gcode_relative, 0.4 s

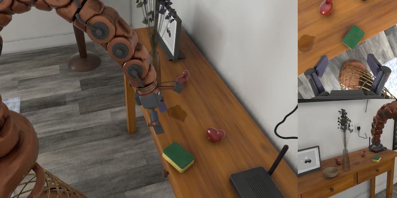R 361 -461 139, 3 -39 -92, -94 -33 11, 96. Camera -174 -691 793, 64 34 -69, 47 -88 1

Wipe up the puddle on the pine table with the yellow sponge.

G91 G1 X-10.0 Y-52.7 Z-32.0 A5.8 B-5.5 C-22.5 S96.0
